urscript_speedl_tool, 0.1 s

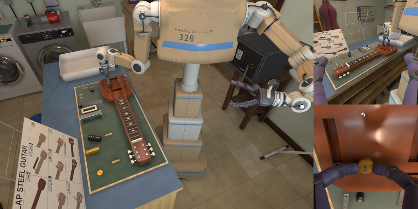R -351 827 1028, 0 100 0, 31 0 -95, 20, tips 0 -19 130, 0 17 130. L 324 516 572, -95 7 30, 30 0 96, 126, tips 0 75 146, 0 -74 147. Base. Camera 888, 0 71 70, 100 1 0

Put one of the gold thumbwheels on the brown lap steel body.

speedl(in_tool([0.000, 0.000, 0.000, 0.00, 0.00, 2.05]), a=5) # right
rq_move(246) # right
set_thumb([0.000, 0.000, 0.000]) # right
set_index([0.000, 0.000, 0.000]) # right
speedl(in_tool([0.000, 0.000, 0.000, 0.00, 0.00, 0.00]), a=5) # left
rq_move(0) # left
set_thumb([0.000, 0.000, 0.000]) # left
set_index([0.000, 0.000, 0.000]) # left
set_base([0.000, 0.000, 0.00])
